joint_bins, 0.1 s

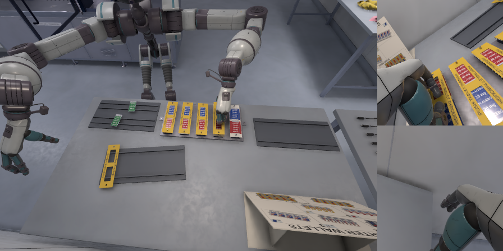R joints 131 45 -79 78 -122 87 -119, 949 -357 159, -1 0 -100, 86 -51 0, 119, tips 21 -14 152, 30 130 154, 6 130 154. L joints 145 74 -109 110 76 -54 32, 756 394 42, 1 -1 -100, -99 17 -1, 3, tips 24 -40 133, 27 -72 136, 9 -54 87. Torso joints 278. Base. Camera 1284 214 761, -57 2 -82, 8 100 -3

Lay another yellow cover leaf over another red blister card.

128 128 128 128 128 128 128 255 128 128 128 128 128 128 128 128 128 127 128 128 128 127 129 128 2 128 128 128 128 128 128 128 128 128 128 128 128 128
